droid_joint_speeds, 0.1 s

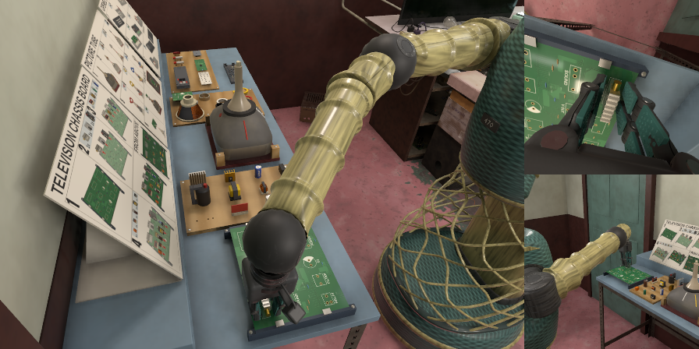R joints 100 -23 59 38 -62 -85 -41, 842 330 46, 1 -17 -99, 100 10 -1, 26. Torso joints 518. Camera 913 668 658, -13 -75 -65, -99 16 2

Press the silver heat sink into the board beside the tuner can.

[-0.01, 0.06, 0.24, 0.04, -0.22, -0.10, 0.05, 0.76, 0.014]
